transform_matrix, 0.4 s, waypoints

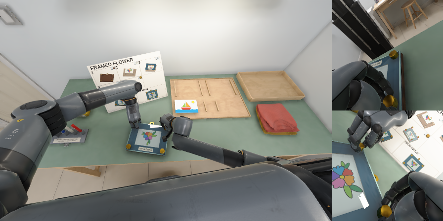R 428 -59 805, 1 0 -100, 92 39 1, 18, tips 17 30 123, 25 66 124, 6 63 123, -13 42 57. L 484 119 805, -1 1 -100, 99 17 0, 18, tips 17 -30 123, 25 -65 124, 6 -64 124, -13 -42 57. Base. Head -9 57. Camera 119 -11 1469, 54 -8 -84, -16 -99 0
right matrix: -0.390 0.921 0.010 0.428 0.921 0.390 0.002 -0.059 -0.002 0.009 -1.000 0.805; gripper: 0.018; thumb: 0.017 0.030 0.123; index: 0.025 0.066 0.124; middle: 0.006 0.063 0.123; ring: -0.013 0.042 0.057
left matrix: -0.167 0.986 -0.006 0.484 0.986 0.167 0.011 0.119 0.012 -0.004 -1.000 0.805; gripper: 0.018; thumb: 0.017 -0.030 0.123; index: 0.025 -0.065 0.124; middle: 0.006 -0.064 0.124; ring: -0.013 -0.042 0.057
base: 0.000 0.000 0.000
head: -0.156 0.996

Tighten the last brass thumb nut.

right matrix: -0.846 0.534 0.002 0.426 0.534 0.846 0.004 -0.058 0.001 0.005 -1.000 0.807; gripper: 0.028; thumb: 0.017 0.024 0.123; index: 0.025 0.071 0.124; middle: 0.006 0.069 0.124; ring: -0.014 0.041 0.059
left matrix: -0.696 0.718 -0.005 0.485 0.718 0.696 0.011 0.118 0.011 0.004 -1.000 0.810; gripper: 0.028; thumb: 0.016 -0.024 0.123; index: 0.025 -0.071 0.124; middle: 0.006 -0.069 0.124; ring: -0.013 -0.041 0.059
